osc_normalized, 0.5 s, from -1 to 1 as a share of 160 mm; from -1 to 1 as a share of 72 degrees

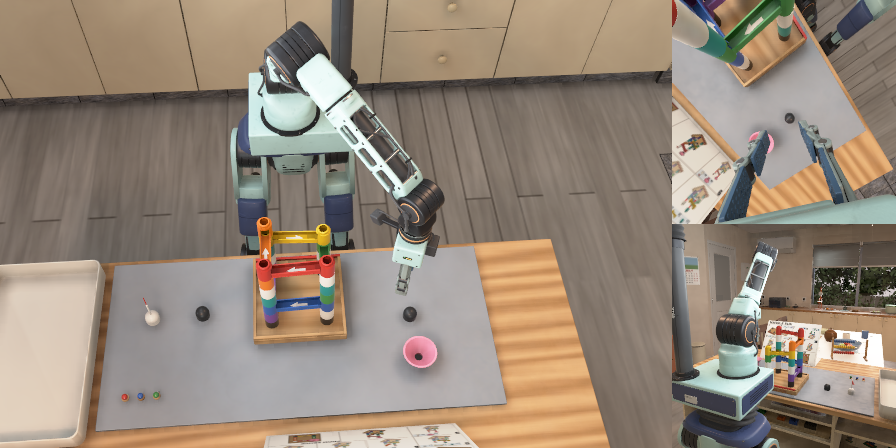R 503 235 216, -1 0 -100, -94 35 1, 53. Base. Camera 1231 16 1541, -55 5 -83, 7 100 1

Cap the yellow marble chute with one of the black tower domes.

[-0.003, 0.171, -0.641, -0.002, -0.002, -0.175, 0.24, 0.000, 0.000, 0.000]
